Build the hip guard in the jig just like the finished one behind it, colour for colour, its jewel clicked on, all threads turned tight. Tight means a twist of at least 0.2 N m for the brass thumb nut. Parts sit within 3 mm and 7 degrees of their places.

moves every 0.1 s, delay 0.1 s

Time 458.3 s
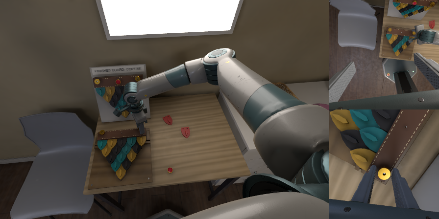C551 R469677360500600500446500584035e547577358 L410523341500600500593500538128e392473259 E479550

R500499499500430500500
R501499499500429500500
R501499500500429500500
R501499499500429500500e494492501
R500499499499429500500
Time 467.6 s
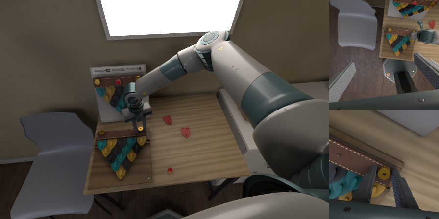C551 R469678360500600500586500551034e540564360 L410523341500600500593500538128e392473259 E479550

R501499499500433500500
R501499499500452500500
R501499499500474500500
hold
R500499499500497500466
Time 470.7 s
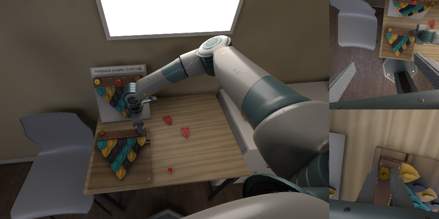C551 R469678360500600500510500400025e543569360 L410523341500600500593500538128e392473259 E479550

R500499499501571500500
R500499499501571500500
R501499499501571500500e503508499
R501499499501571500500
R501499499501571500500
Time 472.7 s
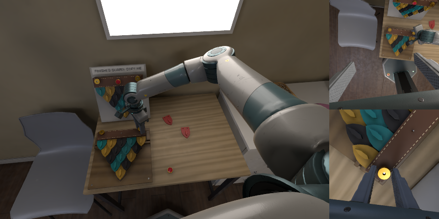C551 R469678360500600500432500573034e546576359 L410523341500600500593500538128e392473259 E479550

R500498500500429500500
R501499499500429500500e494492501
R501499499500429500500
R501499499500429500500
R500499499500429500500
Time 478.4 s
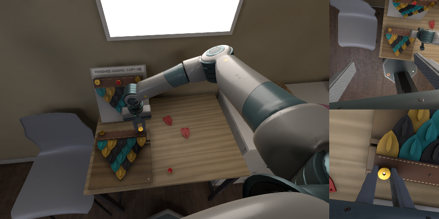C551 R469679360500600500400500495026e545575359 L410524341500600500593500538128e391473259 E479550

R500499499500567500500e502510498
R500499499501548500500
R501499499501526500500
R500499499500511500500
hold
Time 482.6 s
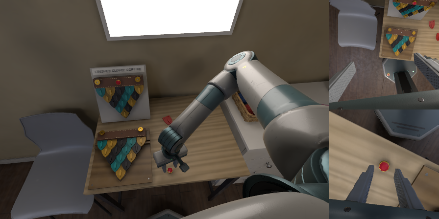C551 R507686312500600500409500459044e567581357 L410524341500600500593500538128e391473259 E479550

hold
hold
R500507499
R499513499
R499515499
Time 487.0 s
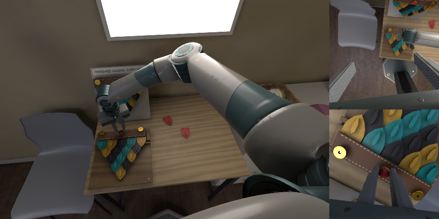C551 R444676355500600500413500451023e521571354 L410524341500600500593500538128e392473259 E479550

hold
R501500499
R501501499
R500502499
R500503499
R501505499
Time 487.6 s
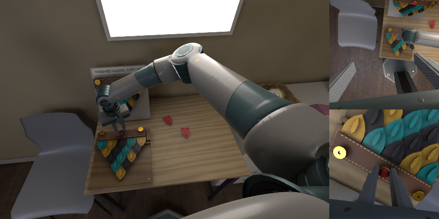C551 R444677355500600500413500451023e521572354 L410524341500600500593500538128e392473259 E479550

R501506499
R501505499
hold
hold
hold
R502503499
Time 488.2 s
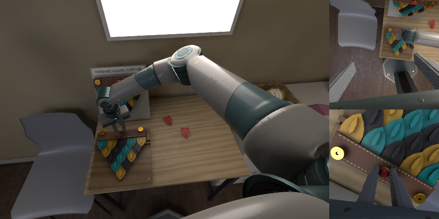C551 R444679355500600500413500451023e520573354 L410524341500600500593500538128e392473259 E479550

R502507500
R502510500
R502513500
hold
hold
R502507499
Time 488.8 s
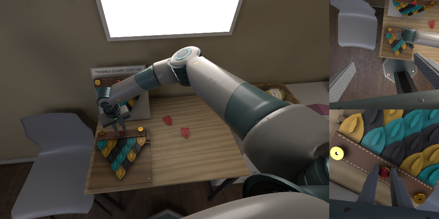C551 R444680356500600500413500451023e520574354 L410524342500600500593500538128e391473260 E479550

R502502499
R502499499
R502496499
R502495499
hold
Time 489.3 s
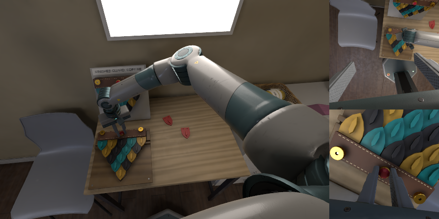C551 R444679354500600500413500451023e521573353 L410524341500600500593500538128e392473259 E479550

hold
hold
hold
hold
R501499500
R501501499
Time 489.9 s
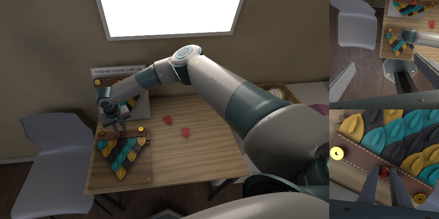C551 R445679354500600500413500451023e521573354 L410524341500600500593500538128e392473259 E479550

R501502499
R501501499500500500517
R501500499
hold
hold
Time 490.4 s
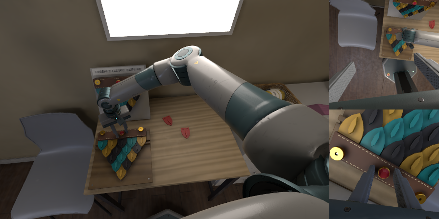C551 R444679355500600500413500451040e521574354 L410524341500600500593500538128e392473259 E479550

R501498499
R502488499
R504476499
R515464498
R529458496500500500508
R544461494
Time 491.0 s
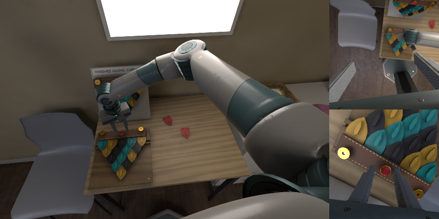C551 R447672354500600500413500451040e523569355 L410524341500600500593500538128e392473259 E479550

R556469493500500500508
R564479492e557478512
R567486491499500499506
R568490491
R568492490499500499506
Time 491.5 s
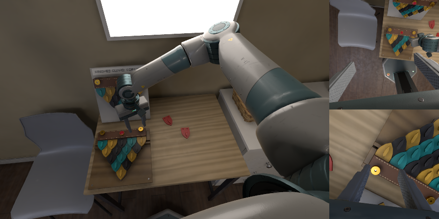C551 R470661352499600501413500451061e544558361 L410524341500600500593500538128e391473259 E479550

R568493491
R566494491499500500503e560491496
R556495492
R543496493
R526497495
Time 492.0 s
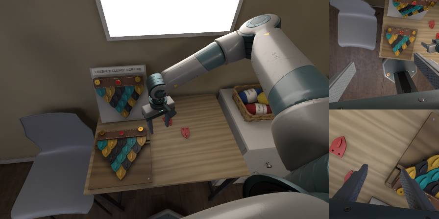C551 R496659349499600500413499451070e570554361 L410524341500600500593500538128e391473259 E479550

hold
R503499498500500499500
R500499499
hold
hold
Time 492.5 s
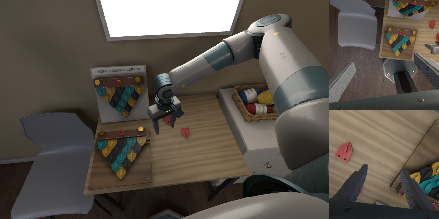C551 R500658349500600500413500451070e576553360 L410524341500600500593500538128e391473259 E479550

hold
hold
hold
hold
hold
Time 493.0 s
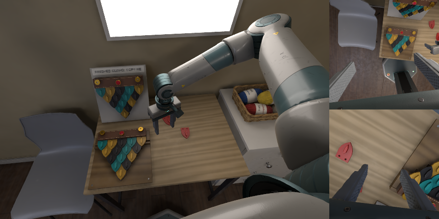C551 R500658349500600500413500451070e576553360 L410524341500600500593500538128e391473259 E479550

hold
hold
hold
hold
hold
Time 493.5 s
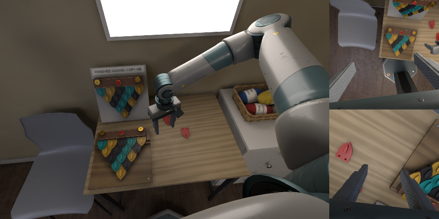C551 R500658349500600500413500451070e576553360 L410524341500600500593500538128e391473259 E479550

done
